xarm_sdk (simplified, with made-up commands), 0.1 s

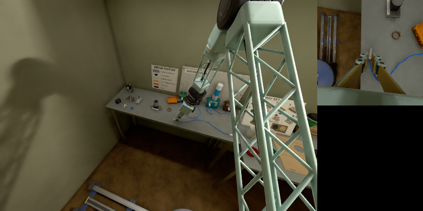R 724 292 807, 4 28 -96, 99 -13 0, 13. Base. Camera 57 236 1588, 69 23 -69, 32 -95 0
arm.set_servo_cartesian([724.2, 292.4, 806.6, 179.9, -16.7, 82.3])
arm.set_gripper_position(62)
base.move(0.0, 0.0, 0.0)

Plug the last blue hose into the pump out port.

arm.set_servo_cartesian([737.8, 286.5, 830.6, 179.9, -16.7, 74.3])
arm.set_gripper_position(0)
